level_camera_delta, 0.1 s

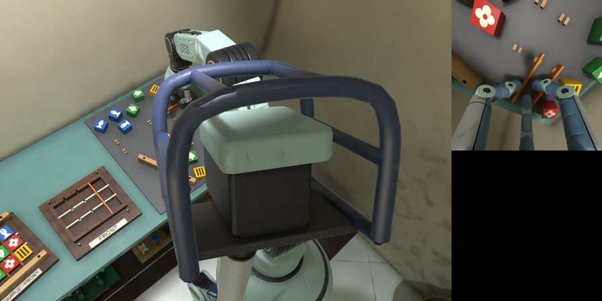R -32 1073 843, 0 100 0, -66 0 75, 22, tips 0 -19 146, 17 10 146, -16 9 147. Base. Camera 1132, 11 85 51, 99 -12 0

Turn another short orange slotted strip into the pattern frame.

R500504501500500500501i500500500m500500500 B500500500
